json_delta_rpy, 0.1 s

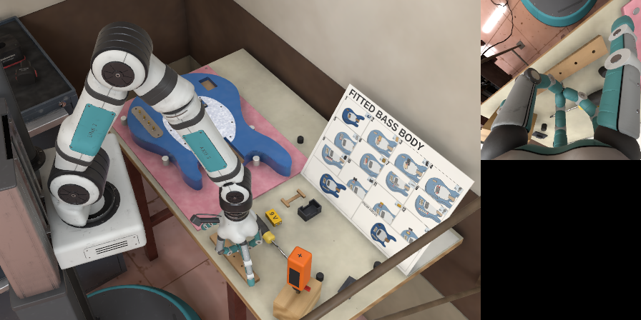R 381 -122 39, 0 0 -100, 96 28 0, 3, tips 0 -9 132, 103 -33 138, 8 9 133, -6 6 132, -101 -32 138. Base. Camera 119 -973 1354, 21 64 -74, 94 -33 -2

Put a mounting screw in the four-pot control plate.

{"arm": {"position": {"x": 0.8, "y": 24.3, "z": 4.0}, "grip": 0.00}}
